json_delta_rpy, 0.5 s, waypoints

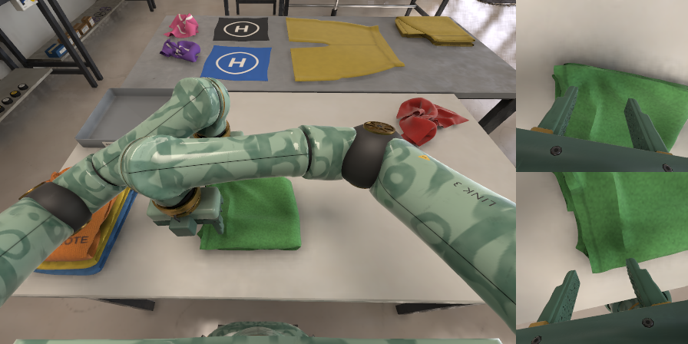R 333 111 82, 0 -8 -100, 0 -100 8, 58. L 469 74 76, 0 -9 -100, 1 -100 9, 58. Base. Head 0 54. Camera 159 0 516, 59 0 -81, 0 -100 0

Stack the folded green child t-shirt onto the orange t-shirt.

{"right": {"position": {"x": 0.0, "y": -0.1, "z": 0.0}}, "left": {"position": {"x": 0.0, "y": 19.3, "z": -32.3}, "rotation": {"roll": -0.1, "pitch": -0.2, "yaw": 0.0}}, "base": {"forward": 0.0, "left": 0.1, "turn_left": 0.0}}
